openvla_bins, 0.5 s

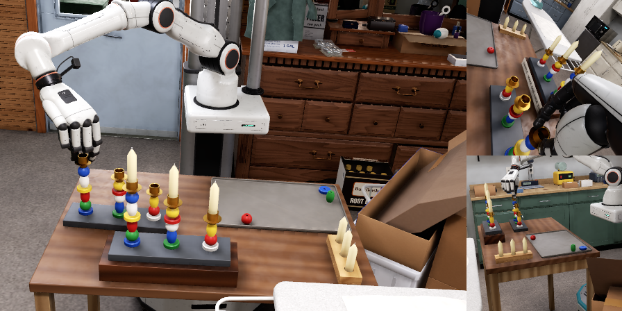R -395 -3 1431, -2 89 46, 78 30 -55, 3, tips 6 49 177, 33 82 178, 9 64 99, -14 59 88, -31 58 80. Camera 874, 8 -89 -45

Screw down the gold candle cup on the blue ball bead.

128 128 128 128 128 128 0 133 127 127 124 129 128 128 128 128 128 128 128 128 128 128
